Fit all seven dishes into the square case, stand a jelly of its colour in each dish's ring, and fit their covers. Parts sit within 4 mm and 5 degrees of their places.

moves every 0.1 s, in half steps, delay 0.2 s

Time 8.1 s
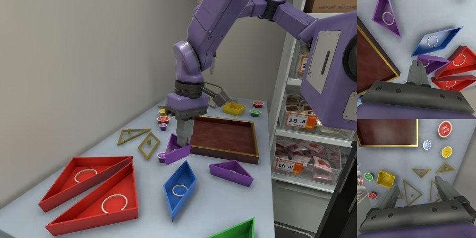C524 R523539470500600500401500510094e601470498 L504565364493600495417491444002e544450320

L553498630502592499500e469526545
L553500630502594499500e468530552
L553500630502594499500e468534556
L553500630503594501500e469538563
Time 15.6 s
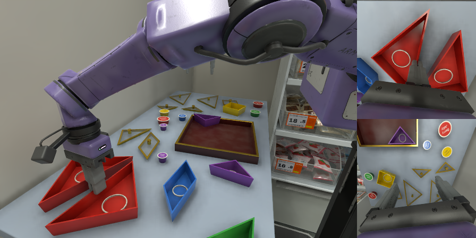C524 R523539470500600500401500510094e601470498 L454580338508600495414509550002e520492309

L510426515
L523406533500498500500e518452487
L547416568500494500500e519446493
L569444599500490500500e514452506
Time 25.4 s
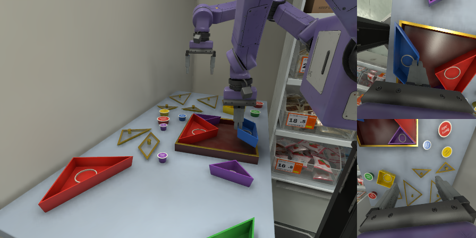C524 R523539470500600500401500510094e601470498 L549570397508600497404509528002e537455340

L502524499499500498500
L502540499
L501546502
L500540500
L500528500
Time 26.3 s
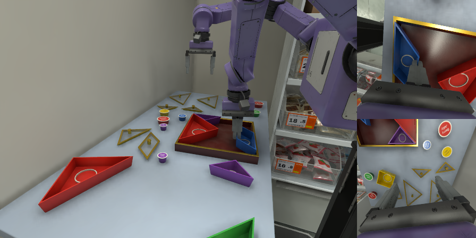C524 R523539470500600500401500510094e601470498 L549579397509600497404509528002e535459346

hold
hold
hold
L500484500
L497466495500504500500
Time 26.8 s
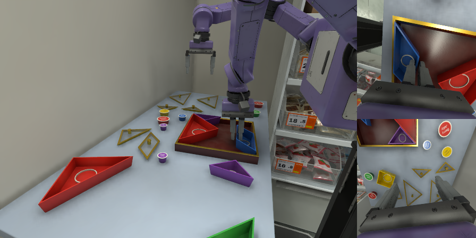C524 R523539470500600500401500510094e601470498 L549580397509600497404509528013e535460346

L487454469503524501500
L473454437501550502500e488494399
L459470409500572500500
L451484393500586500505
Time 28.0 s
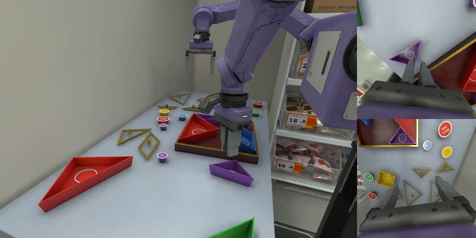C524 R523539470500600500401500510094e601470498 L534573363503600492468508594018e534467301

hold
hold
hold
hold
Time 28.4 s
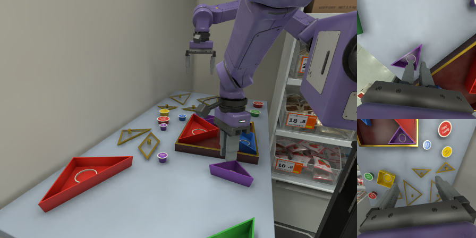C524 R523539470500600500401500510094e601470498 L533574362503600491472509596018e534469300

hold
L501516502
L501530502
L501540502
L501536502500502500500
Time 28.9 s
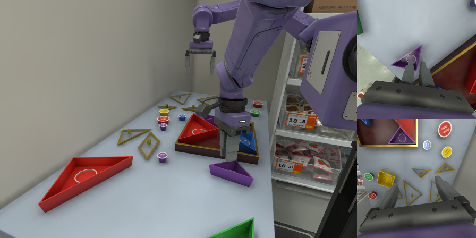C524 R523539470500600500401500510094e601470498 L533575362502600491472509596018e534469300

L500524500
hold
hold
L500500500500500500482
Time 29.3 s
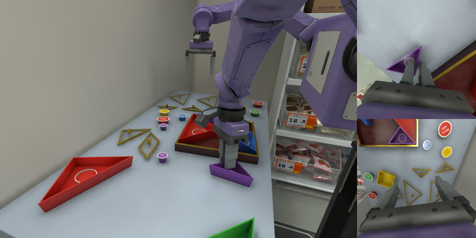C524 R523539470500600500401500510094e601470498 L533581362503600491472509596018e530471304

hold
hold
hold
hold
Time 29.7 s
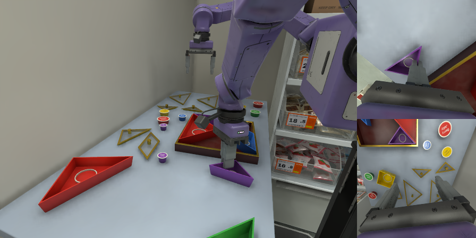C524 R523539470500600500401500510094e601470498 L533582362503600491472509596002e530471304

hold
L500482500
L501460502500498500500e516486479
L502428513500486500500
L505412524500468500500
L509428545500444500500
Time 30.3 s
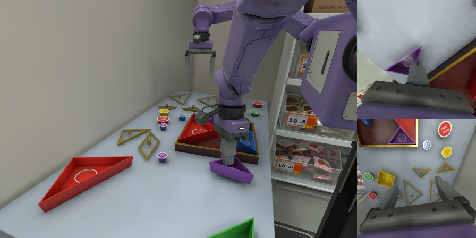C524 R523539470500600500401500510094e601470498 L533578362503600491472509596002e531470302

L512456561500424500500
L513484572500410500500e499462579
L513496576502406499500
L513500576502404499500
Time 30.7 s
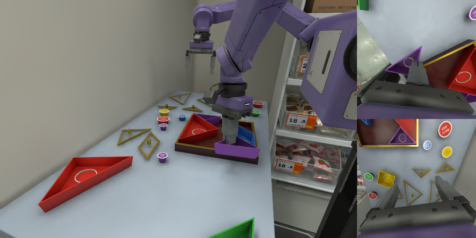C524 R523539470500600500401500510094e601470498 L535567370505600492442509581002e536462305

L514500573502406499500
L515500575502406499500
L513500576502406499500
L511500577500404500500
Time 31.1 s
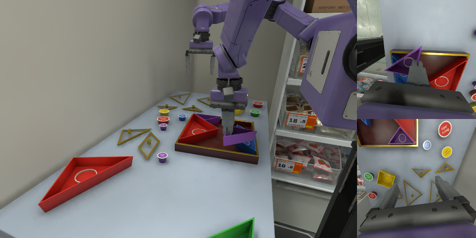C524 R523539470500600500401500510094e601470498 L537566383508600496407509537002e536456320

L511500575500406500500e527480578
L511502568500414500500
L511508557502428499500
L506514539503448501500
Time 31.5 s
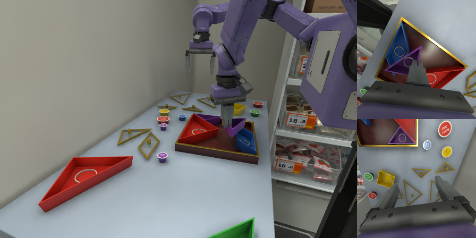C524 R523539470500600500401500510094e601470498 L539567396509600501402509482002e540452335

L504518525503468501500
L501516511
L500510504500494500500
hold
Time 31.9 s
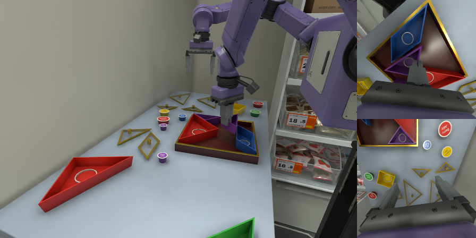C524 R523539470500600500401500510094e601470498 L540569403508600504412509454002e544451345

L500500500
hold
hold
L503512501
L503524501
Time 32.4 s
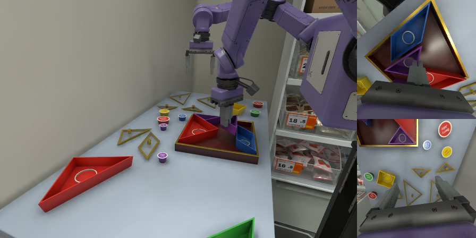C524 R523539470500600500401500510094e601470498 L540570403508600504413509452002e544451346

L501540502
L500548500
L500542500
L500530500
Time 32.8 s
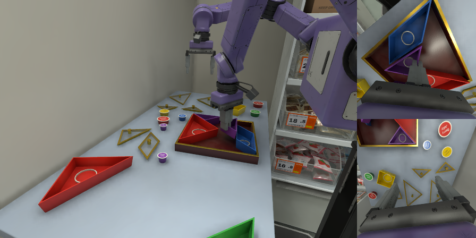C524 R523539470500600500401500510094e601470498 L540574403508600504413509452002e543452349

L500516500
L500508500500498500511
hold
hold
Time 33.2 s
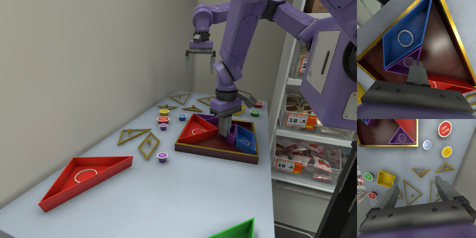C524 R523539470500600500401500510094e601470498 L540579403508600504413509452002e542455353

hold
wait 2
L502484499
L496468496500498500500
L471450483500484500500
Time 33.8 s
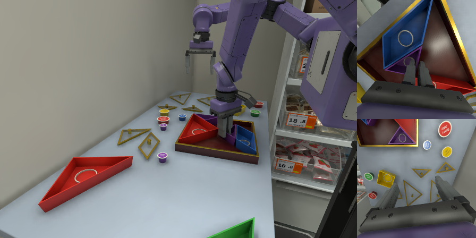C524 R523539470500600500401500510094e601470498 L540579403508600504413509452013e542456353

L442444464500466500500
L410456444500446500500
L388476431500434500505e487494433
L376494425500426500500
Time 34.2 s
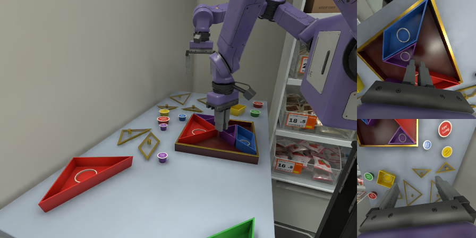C524 R523539470500600500401500510094e601470498 L534571400507600505419509442013e543452347

L372500423499424498500
L370502422500424500500
L370500422500424500500
L371500421498424501500
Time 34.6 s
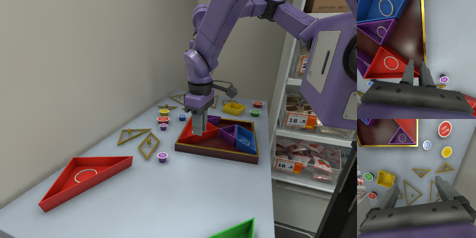C524 R523539470500600500401500510094e601470499 L513570387505600508451510413018e541452336

L371500421498424501500
L371500421498424501500
L370500422499424503500
L370500422499424503500
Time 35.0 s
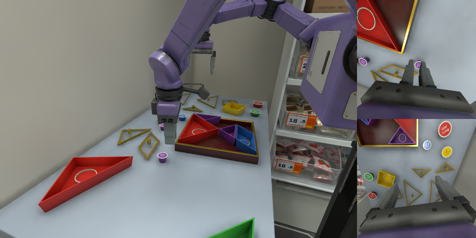C524 R523539470500600500401500510094e601470499 L494570375502600509488509401018e537455331

L370500422499424503500e462546492
L371500421498424501500e461552493
L374502422498426501500e459560498
L388508431501434502500
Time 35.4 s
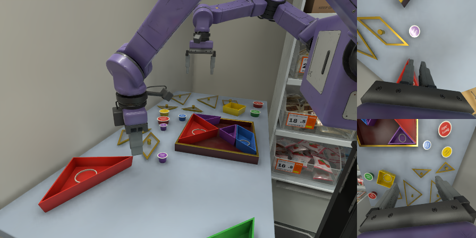C524 R523539470500600500401500510094e601470498 L469570360497600508538509408018e532461330

L407516443499446503500
L437522464499464503500
L466524481499480503500
L486520494
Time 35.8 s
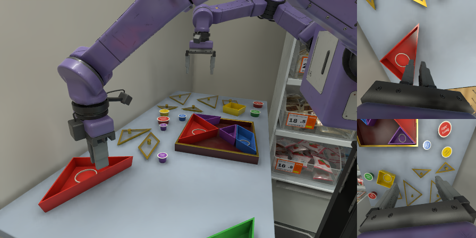C524 R523539470500600500401500510094e601470499 L451571348494600507570509429018e525471330

hold
L498504501500500500500
hold
hold
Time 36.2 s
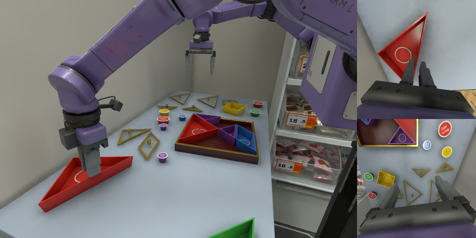C524 R523539470500600500401500510094e601470498 L448574347493600506574509433018e522476330

hold
L500512500
L501524502
L501532502
L501530502
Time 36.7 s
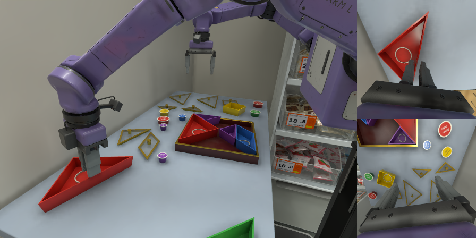C524 R523539470500600500401500510094e601470498 L448575347494600506574509433018e522477331

hold
hold
L500500500
L500500500500500500482
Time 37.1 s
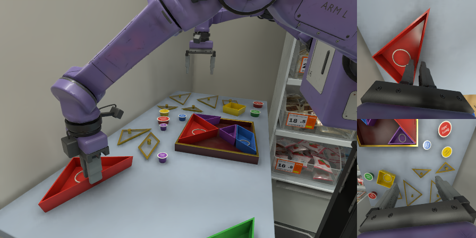C524 R523539470500600500401500510094e601470498 L448580347494600506573509433018e521480331

hold
hold
hold
hold
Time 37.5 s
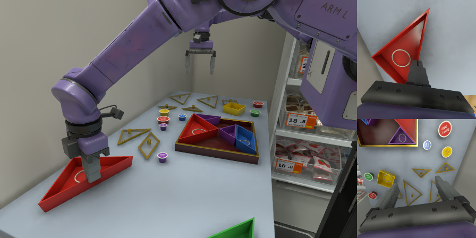C524 R523539470500600500401500510094e601470498 L448580347494600506573509433002e521480331

hold
L500486500
L502466499
L511432504501504502500
L528410511500510500500
L563414527500524500500
L596440541500538500500
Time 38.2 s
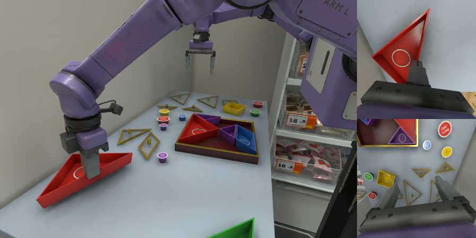C524 R523539470500600500401500510094e601470498 L448576347494600506573509432002e522477331

L624470552500550500500
L636488558500554500500
L638496559499554498500
L638498559499556498500e552448492
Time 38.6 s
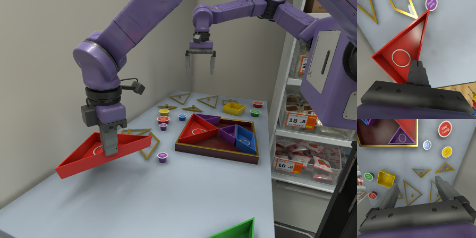C524 R523539470500600500401500510094e601470498 L461564353494600507559509420002e531461329

L638500559501556497500
L639500560501556497500
L640500558501556497500
L640500558500554500500
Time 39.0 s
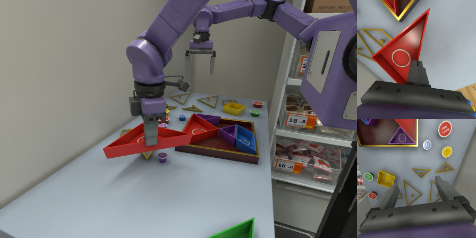C524 R523539470500600500401500510094e601470498 L485563363496600508531509405002e540451329

L638500557500554500500
L635502556500554500500
L621508550501548497500
L600518540501540497500
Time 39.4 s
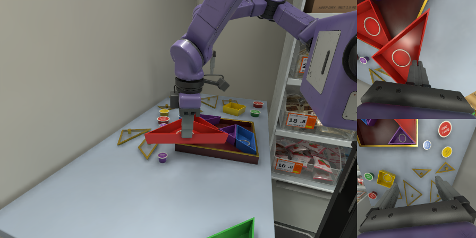C524 R523539470500600500401500510094e601470498 L508563373499600509500509400002e549445330

L567524527501526497500
L537524515502516499500
L515518508
hold
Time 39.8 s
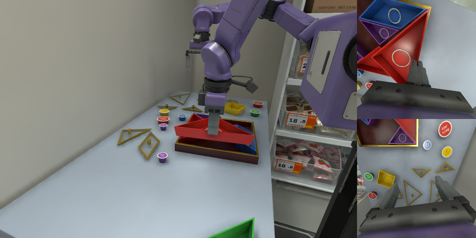C524 R523539470500600500401500510094e601470498 L526566380502600508475508403002e553443335

L503504501
hold
hold
L500512500
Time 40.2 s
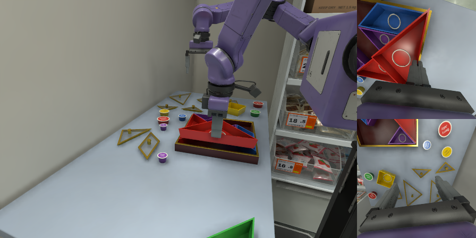C524 R523539470500600500401500510094e601470498 L528568381502600509472509404002e552444336

L501524502499500498500
L501540502
L500546500
L500542500
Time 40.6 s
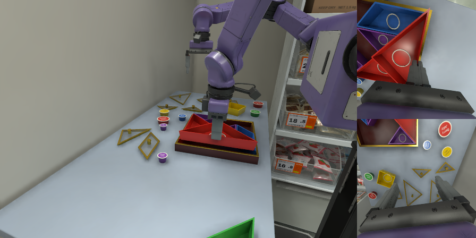C524 R523539470500600500401500510094e601470498 L528571381503600509472509404002e550444337

L500530500
L500516500
L500508500501500502511
hold
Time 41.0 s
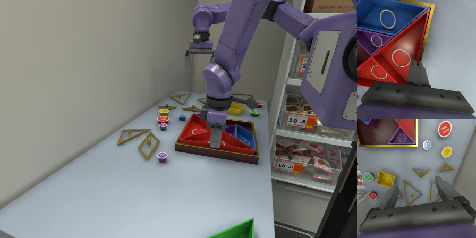C524 R523539470500600500401500510094e601470498 L528578381503600508472509404002e546448342

L502500499500500500500
hold
hold
L500500500
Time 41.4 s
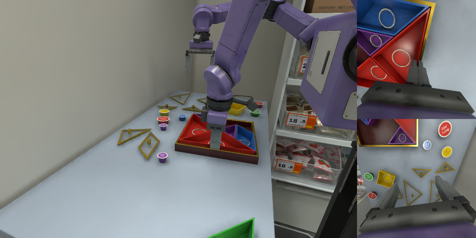C524 R523539470500600500401500510094e601470498 L528578381503600509472509404013e546449343

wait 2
R499500516 L500482500
R497498539 L503466505500506500500
R494498579 L510454524498530501500e513484473
R491496612 L520456546496556502500
